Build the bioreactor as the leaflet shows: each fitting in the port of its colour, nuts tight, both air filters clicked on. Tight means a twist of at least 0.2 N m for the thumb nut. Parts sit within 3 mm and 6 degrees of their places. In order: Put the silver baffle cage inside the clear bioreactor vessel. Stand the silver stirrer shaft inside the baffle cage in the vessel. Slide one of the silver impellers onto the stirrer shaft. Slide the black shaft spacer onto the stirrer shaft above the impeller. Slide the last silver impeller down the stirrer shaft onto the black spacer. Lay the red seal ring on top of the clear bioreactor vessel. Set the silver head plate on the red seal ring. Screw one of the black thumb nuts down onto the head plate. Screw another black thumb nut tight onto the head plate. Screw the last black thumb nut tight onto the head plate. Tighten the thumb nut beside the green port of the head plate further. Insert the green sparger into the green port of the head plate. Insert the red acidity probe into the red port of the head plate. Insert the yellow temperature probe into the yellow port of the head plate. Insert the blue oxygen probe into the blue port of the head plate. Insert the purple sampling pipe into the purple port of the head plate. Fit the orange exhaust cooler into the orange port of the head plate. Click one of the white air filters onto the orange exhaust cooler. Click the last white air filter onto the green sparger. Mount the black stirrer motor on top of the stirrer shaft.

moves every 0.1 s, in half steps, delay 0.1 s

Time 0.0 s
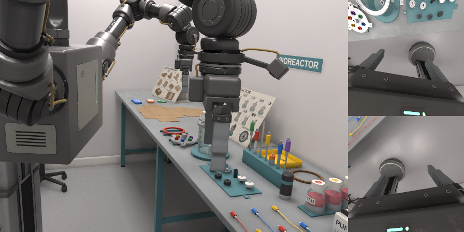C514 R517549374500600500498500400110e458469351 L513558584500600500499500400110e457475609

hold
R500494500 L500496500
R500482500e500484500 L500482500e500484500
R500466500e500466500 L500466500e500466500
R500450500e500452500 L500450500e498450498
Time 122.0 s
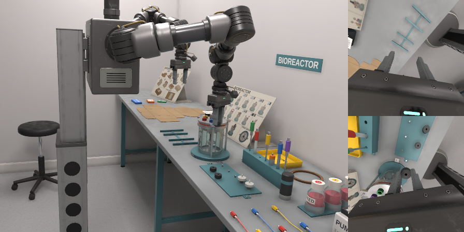C514 R550592591500600500441500419026e553491538 L511567696500600500423500436060e466478733

R492480557500422500500
R495494542500444500500
R497506526502460500500
R498512514502476500500
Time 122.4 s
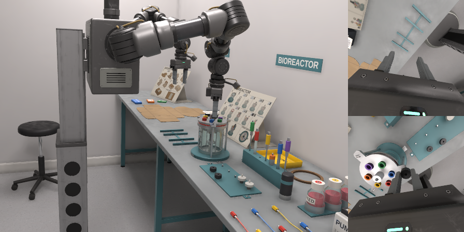C514 R549588603500600499492499400026e550487550 L511567696500600500423500436060e466478733

R499512506
R500508502500496500500
hold
hold
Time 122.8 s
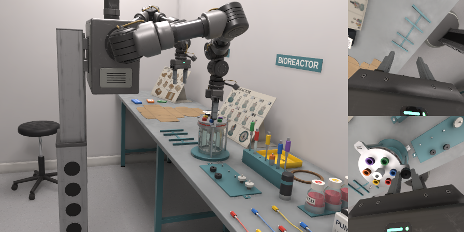C514 R548590605500600500503500400026e550488552 L511567696500600500423500436060e466478733

R498500500
hold
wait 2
R500508500 L500500500
R500518500
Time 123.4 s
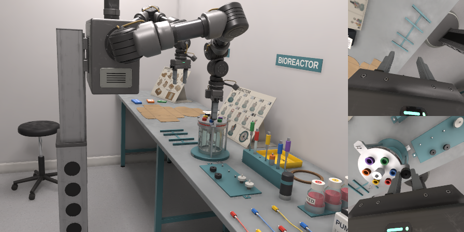C514 R548590605500600500503500400026e550488552 L511567696500600500423500436060e466478733

R500522500
R500520500
R500512500
hold
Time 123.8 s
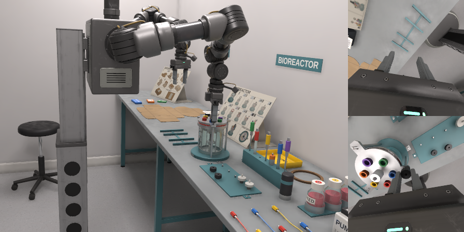C514 R548593605500600500503500400026e550491553 L511567696500600500423500436060e466478733

hold
R500502500500550500500e500502502
R500502500500598500500
R500502500500628500500
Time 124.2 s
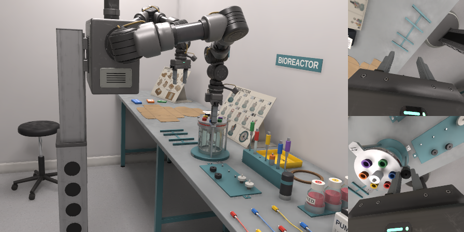C514 R548594605500600500494500400026e551491553 L511567696500600500423500436060e466478733

R498502500500632500500
R498502498500632500500
R498502498500632500500
R498502498500634500500
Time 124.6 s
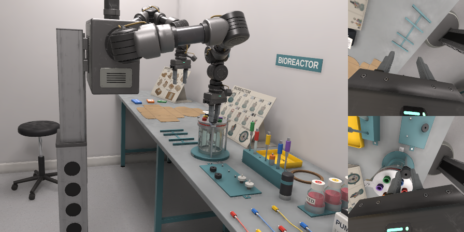C514 R548594605500600500421500439026e552496551 L511567696500600500423500436060e466478733

R498502498500634500500
R498502498500632500500e505520494
R498502498500632500500e500500502
R498502498500632500500
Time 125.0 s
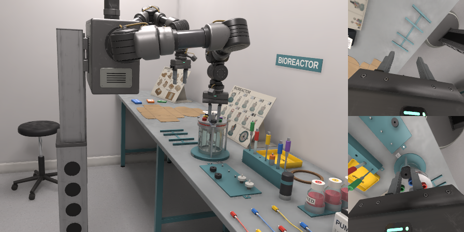C514 R548594605500600500403500523026e553501550 L511567696500600500423500436060e466478733

R498502500500632500500e500500500
R498502500500632500500e500498500
R498502500500634500500
R496502500500632500500e500498500
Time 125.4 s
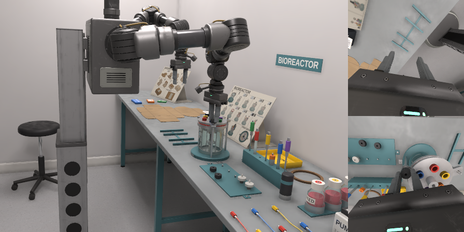C514 R549594605500600500456500590026e553500550 L511567696500600500423500436060e466478733

R496502500500632500500e500500500
R496502500500632500500e500500500
R498502500502632500500e500500498
R498502500502634500500
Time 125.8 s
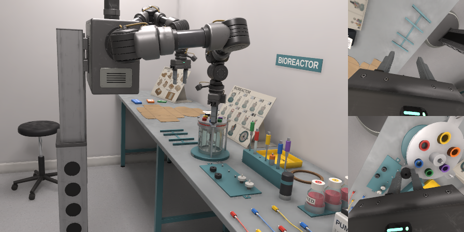C514 R549594605500600500542500591026e553500550 L511567696500600500423500436060e466478733

R498502500500634500500e500500502
R498502500500632500500e500498500
R498502500500630500500
R498502500500632500500e500498500
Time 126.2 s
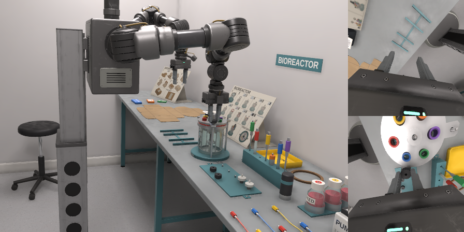C514 R548594605500600500597500524026e553500550 L511567696500600500423500436060e466478733

R498502500500632500500
R498502500500632500500e500504500
R498502500500622500500
R498502500500582500500
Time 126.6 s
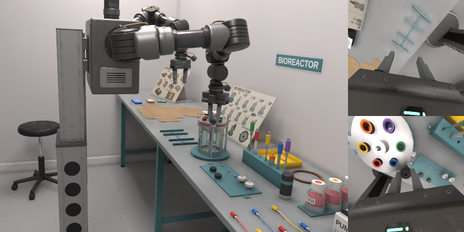C514 R548594605500600500580500440026e553501550 L511567696500600500423500436060e466478733

hold
R500502500500508500500
hold
hold
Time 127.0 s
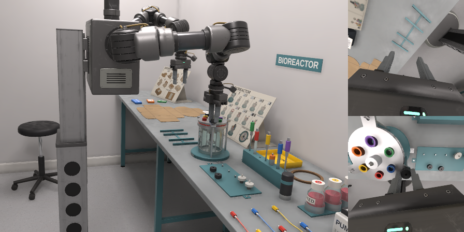C514 R548594605500600500554500416026e553502549 L511567696500600500423500436060e466478733

R500502500500498500510
R500502500500498500506
hold
R500500500
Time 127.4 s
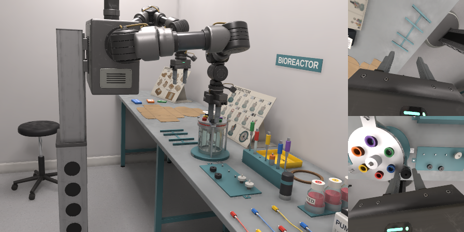C514 R548594605500600500554500416036e553503549 L511567696500600500423500436060e466478733

R500498500500474500500
R498498500500426500500
R498500500500388500500
R500500500500372500500e495474510
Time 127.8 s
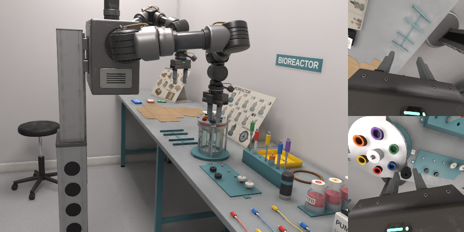C514 R548594605500600500577500436032e553502549 L511567696500600500423500436060e466478733

R500500500500370500500
R500498500500368500500
R500500500500370500500e493472509
R500500500502370500500
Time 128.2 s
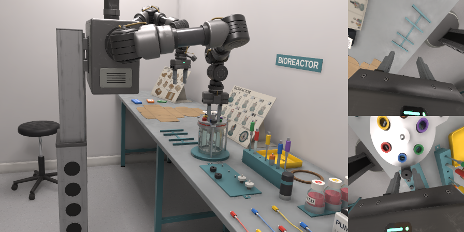C514 R548594605500600500598500518032e552497551 L511567696500600500423500436060e466478733

R500498500502368500500
R500498498500368500500
R500500500500370500500e490472515
R500500500500370500500
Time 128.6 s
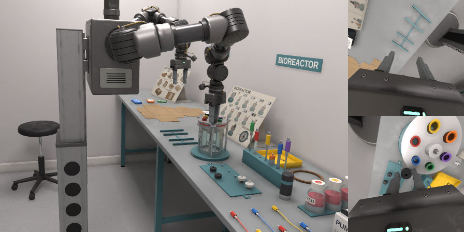C514 R548594605500600500549500587032e551493553 L511567696500600500423500436060e466478733

R500500500500368500500
R498500500500368500500
R500500498500368500500
R500498498502370500500e496490504
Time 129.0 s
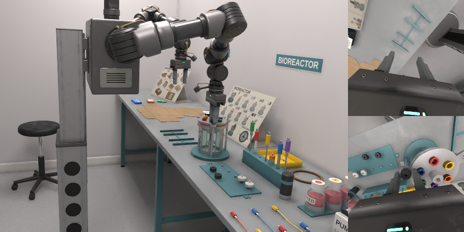C514 R548594605500600500463500593032e549488556 L511567696500600500423500436060e466478733

R500500498502368500500
R500500500500370500500e502502496
R500500500500370500500
R500500500500370500500e502506498
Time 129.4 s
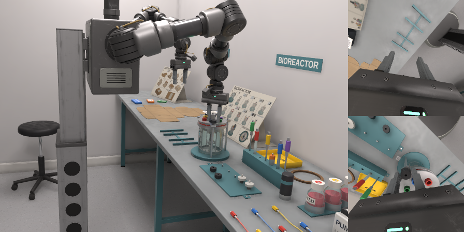C514 R548594605500600500405500531032e548486556 L511567696500600500423500436060e466478733

R500500500500368500500
R500500500500368500500e500500500
R500498500500370500500e500498500
R500500500500368500500
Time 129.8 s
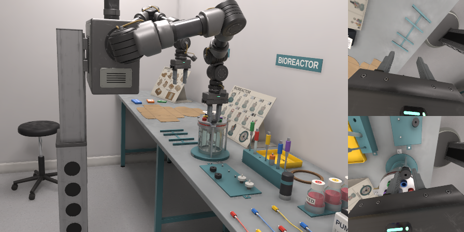C514 R548594605500600500416500446032e548486557 L511567696500600500423500436060e466478733

R500500500500368500500e500500498
R500500500500368500500
R500500500500396500482
R500500500500444500500
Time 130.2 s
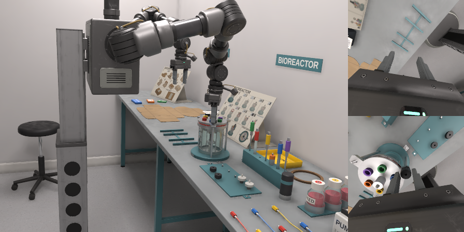C514 R548594605500600500488500401032e548486557 L511567696500600500423500436060e466478733

R498500500500482500500
hold
R498500500500526500500
R498500500500574500500
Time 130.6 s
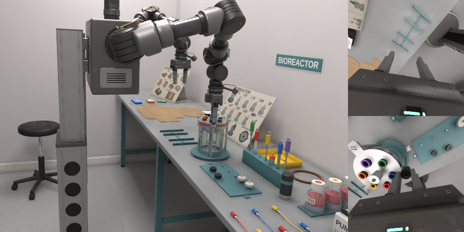C514 R548594605501600500502500400026e548485558 L511567696500600500423500436060e466478733

R498500500500614500500
R498500500500630500500
R498500500502632500500
R498500500502634500500e510522485
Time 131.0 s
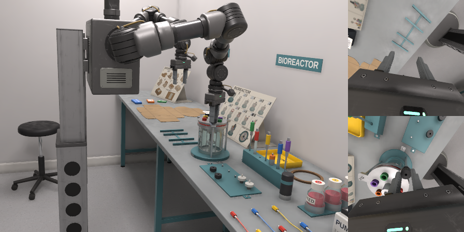C514 R548594605500600500435500424026e549488555 L511567696500600500423500436060e466478733

R498500500500634500500
R498500498500634500500
R498500498500632500500
R498500498500632500500
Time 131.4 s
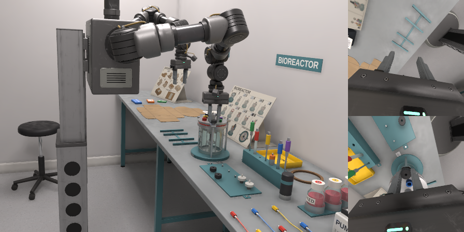C514 R548595605500600500400500504026e551493553 L511567696500600500423500436060e466478733

R498500500500634500500
R498500500500634500500e505520492
R498500500500634500500
R498500500500632500500
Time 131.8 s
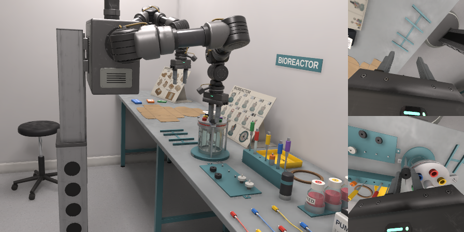C514 R549595605500600500441500581026e553498551 L511567696500600500423500436060e466478733

R498500500500632500500e502510496
R498500500500632500500e500500500
R498500500500632500500e500500500
R498500500500634500500e500500500
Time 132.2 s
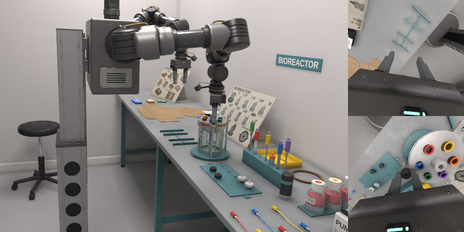C514 R549595605500600500526500597026e553500550 L511567696500600500423500436060e466478733

R498500500500632500500
R498500500500634500500e497496506
R498500500500634500500e497492506
R498500500500634500500
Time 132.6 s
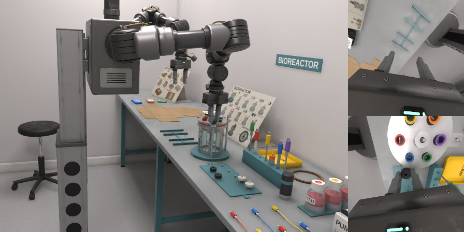C514 R549595605500600500591500541026e553501549 L511567696500600500423500436060e466478733

R498500500500634500500e500500502
R498500500500634500500
R498500500500634500500e500508502
R498500500500632500500
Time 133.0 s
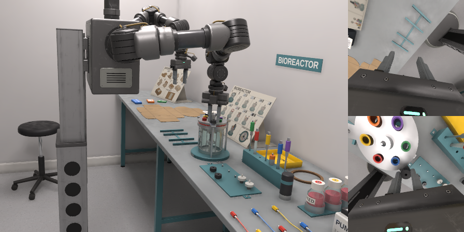C514 R548595605500600500589500454026e553501550 L511567696500600500423500436060e466478733

R498500500500606500500
R498500500500560500500
hold
hold
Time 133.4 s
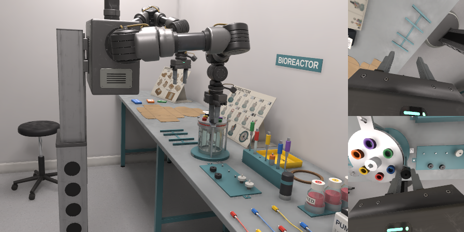C514 R548595605500600500548500412026e554504549 L511567696500600500423500436060e466478733

hold
R498500500500500500510
R498500500500500500506
hold
hold
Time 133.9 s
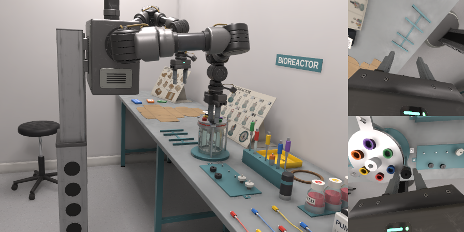C514 R548595605500600500548500412036e554504549 L511567696500600500423500436060e466478733

R502498500500472500500
R502500500500424500500e498482504
R500500500500386500500
R498500500500370500500
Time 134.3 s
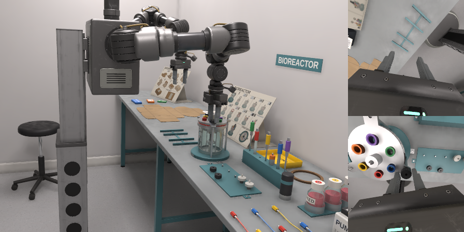C514 R548595605500600500564500424032e553503549 L511567696500600500423500436060e466478733

R498498500500368500500e495476508
R500498500500368500500
R502498500500366500500
R500500500500368500500e493474511
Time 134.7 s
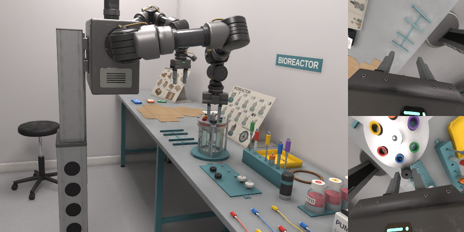C514 R548595605500600500600500502032e553498551 L511567696500600500423500436060e466478733

R500500498500368500500
R500500498500368500500
R500500500500366500500e490472515
R500500500500368500500
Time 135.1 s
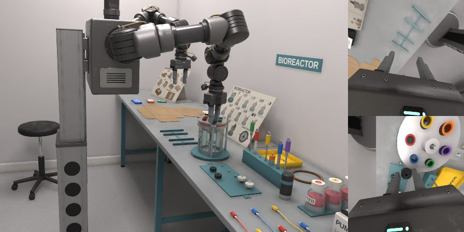C514 R548595605500600500561500579032e551494552 L511567696500600500423500436060e466478733

R500498500500366500500
R498498500500368500500
R498498500502368500500e488472515
R500500498500366500500e493484507
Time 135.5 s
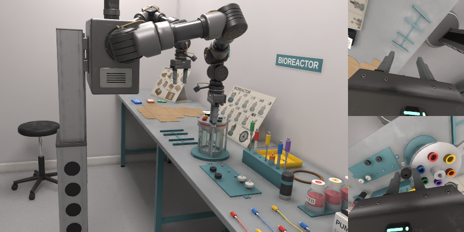C514 R548595605500600500477500597032e549488555 L511567696500600500423500436060e466478733

R500500498500368500500
R500500500500368500500e502504496
R502500500500368500500
R500500500500368500500e500500502
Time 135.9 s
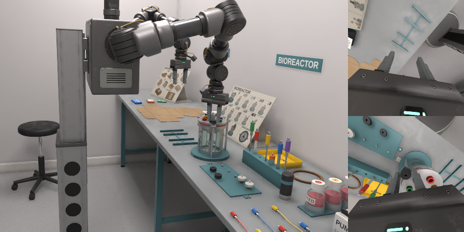C514 R548594605500600500409500543032e548486557 L511567696500600500423500436060e466478733

R500500500500366500500e500500498
R498498500500368500500e502504496
R500500500500366500500e502504496
R500500500500368500500
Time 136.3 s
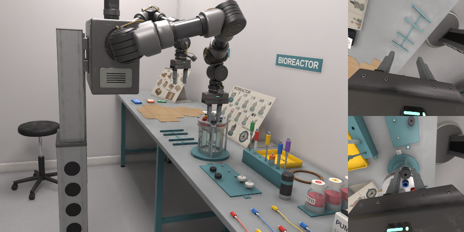C514 R548595605500600500410500456032e548486557 L511567696500600500423500436060e466478733

R500500500500366502500e500500500
R500498500500368500500
R500500500500394500482
R500500498500440500500
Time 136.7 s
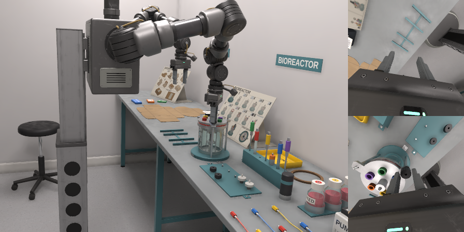C514 R548594605500600500477500403032e548486557 L511567696500600500423500436060e466478733

hold
hold
hold
hold
R500500500500528500500
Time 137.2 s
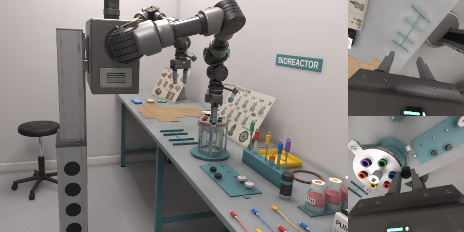C514 R548595605500600500503500400026e548485557 L511567696500600500423500436060e466478733

R500500500500574500500
R500500500500614500500
R500500500500630500500
R500500498500632500500
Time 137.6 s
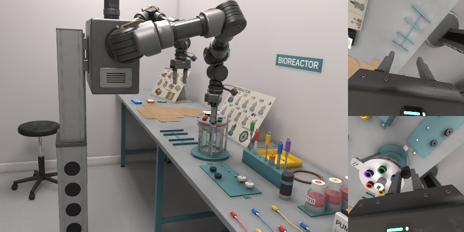C514 R548595605500600500463500407026e549487556 L511567696500600500423500436060e466478733

R500500498500632500500
R500500498500632500500
R498500498500632500500e507522489
R498500498500634500500
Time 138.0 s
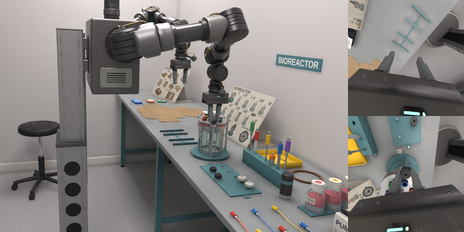C514 R548595605500600500405500470026e551493553 L511567697500600500423500436060e466478733

R498500498500632500500
R498500498500632500500
R498500498500634500500e505520492
R496500498500632500500
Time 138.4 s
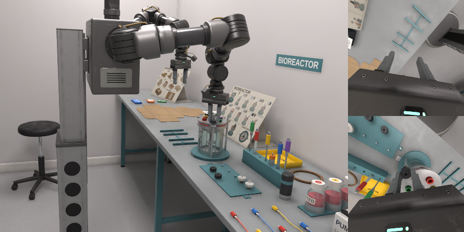C514 R549595605500600500418500557026e552498551 L511567697500600500423500436060e466478733

R496500498500632500500
R496500498500632500500e500504500
R496500500500632500500
R496500500500630500500e500496500
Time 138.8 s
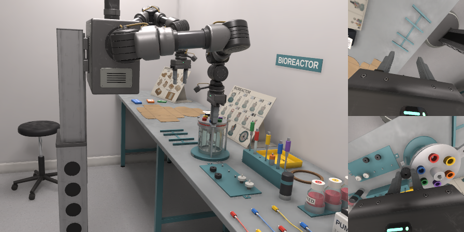C514 R549595605500600500493500600026e553501550 L511567696500600500423500436060e466478733

R496500500500632500500e500500502
R496500500500632500500
R496500500500634500500e500498500
R496500502500634500500e500496500
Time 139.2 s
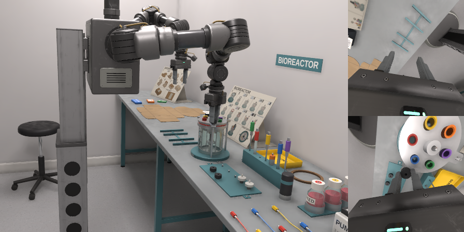C514 R549595605500600500572500569026e553501550 L511567696500600500423500436060e466478733

R498500502500632500500e500496500
R498500502500632500500e500496500
R498500502500632500500
R498500502500632500500e502512496
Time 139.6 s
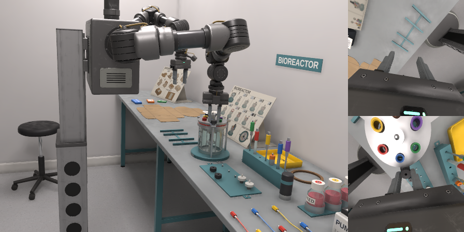C514 R548595605500600500599500486026e553501550 L511567696500600500423500436060e466478733

R498500502500634500500e502512496
R500500500500606500500e500494498
R500500500500560500500
hold
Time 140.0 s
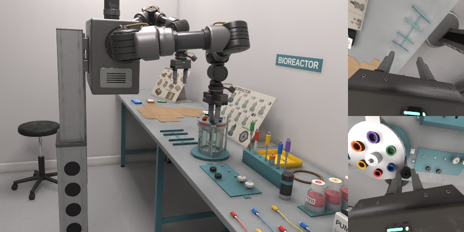C514 R548595605500600500556500417026e553502550 L511567696500600500423500436060e466478733

hold
hold
R500500500500500500510
R500500500500500500506
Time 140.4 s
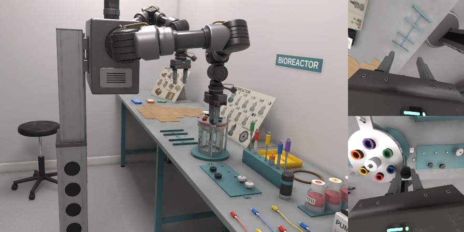C514 R548595605500600500548500412026e553501550 L511567696500600500423500436060e466478733

hold
hold
R500500500500474500500
R500500500500426500500e498484504
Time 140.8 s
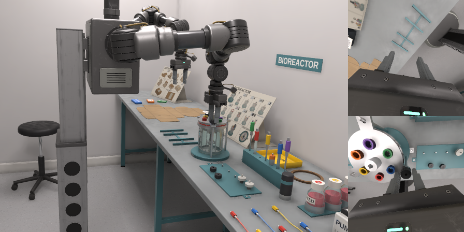C514 R548595605500600500549500413032e553501550 L511567696500600500423500436060e466478733

R500498500500386500500
R498498500500370500500
R500500500500368500500e493470509
R500500500502368500500
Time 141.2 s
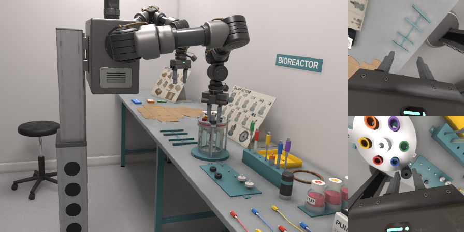C514 R548595605500600500595500468032e552498551 L511567696500600500423500436060e466478733

R500498500500366500500
R500498500500368500500
R500500500500368500500e491472513
R500500498500368500500
